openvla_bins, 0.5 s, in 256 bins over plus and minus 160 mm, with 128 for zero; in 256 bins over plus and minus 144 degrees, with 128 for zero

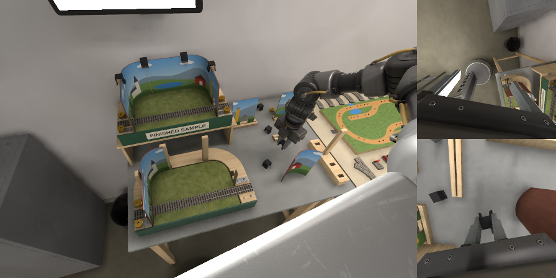R 310 19 838, -1 61 79, 55 66 -51, 23. L -478 143 226, 0 61 79, 21 -77 60, 110. Base. Head -23 52. Camera 764, 0 -62 -79

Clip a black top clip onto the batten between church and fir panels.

128 123 121 128 128 128 0 128 128 128 128 128 128 255 128 128 128 128 128
